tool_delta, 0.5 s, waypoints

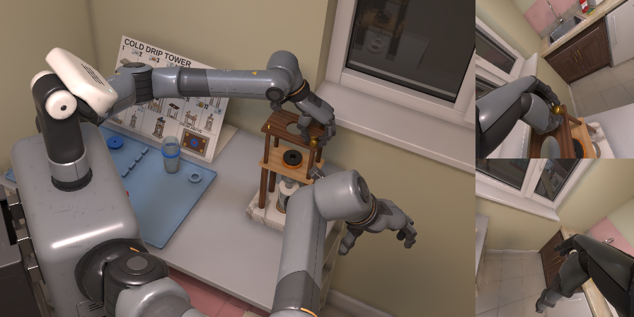R 285 977 733, 0 100 0, 92 0 40, 96, tips 17 -13 122, 29 106 123, 6 107 125, -18 107 121. L 233 1157 1185, -1 100 1, -98 -1 21, 16, tips 17 -31 123, 25 -66 124, 6 -63 124, -13 -40 59. Base. Camera 2315, 2 72 69, 100 -3 0

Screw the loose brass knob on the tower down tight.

R500500500 L499498500501500613485t500491498i500506499m500504499r500499498 B500500500
